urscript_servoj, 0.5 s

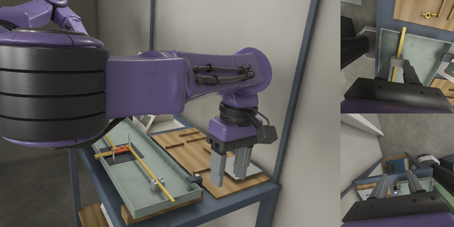R joints 145 83 31 108 63 101 81, 439 -433 174, 0 0 -100, -100 0 0, 51. L joints 120 49 40 136 -77 -69 9, 333 181 82, 0 1 -100, 100 0 0, 35. Torso joints 823. Base. Camera 92 -778 483, 47 80 -36, 87 -49 5
servoj([2.5303, 1.4443, 0.5370, 1.8926, 1.1003, 1.7626, 1.4141]) # right
rq_move(118) # right
servoj([2.0861, 0.8632, 0.6967, 2.3799, -1.3426, -1.1997, 0.1572]) # left
rq_move(159) # left
set_torso([0.823])
set_base([0.000, 0.000, 0.0000])

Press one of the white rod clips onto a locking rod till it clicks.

servoj([2.5237, 1.4314, 0.5392, 1.8850, 1.1129, 1.7555, 1.4165]) # right
servoj([2.0524, 0.8515, 0.6866, 2.3611, -1.3777, -1.1736, 0.1556]) # left
rq_move(186) # left
set_torso([0.821])
set_base([0.000, 0.000, -0.0001])
